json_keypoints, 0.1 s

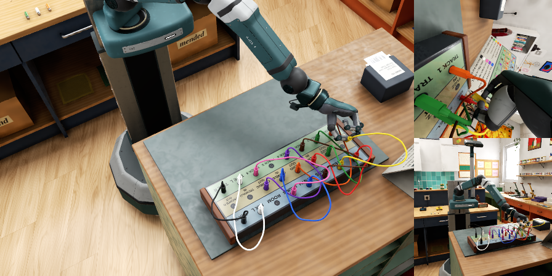R 722 440 117, 85 -9 -52, 10 99 0, 1, tips 18 34 106, 19 56 108, 7 45 62. Base. Camera 1245 -135 1147, -56 16 -81, 38 92 -7
{"arm": {"points": [620.0, 450.6, 179.4, 721.0, 429.3, 117.1, 723.1, 450.6, 117.0], "thumb": [18.3, 34.4, 106.5], "index": [18.6, 56.3, 107.7], "middle": [6.6, 45.3, 62.1]}, "base": [0.0, 0.0, 0.000]}

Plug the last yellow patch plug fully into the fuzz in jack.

{"arm": {"points": [626.8, 453.8, 162.0, 727.5, 432.5, 99.5, 729.6, 452.3, 99.5], "thumb": [18.5, 42.6, 102.3], "index": [20.6, 46.9, 101.4], "middle": [6.7, 44.5, 62.7]}}
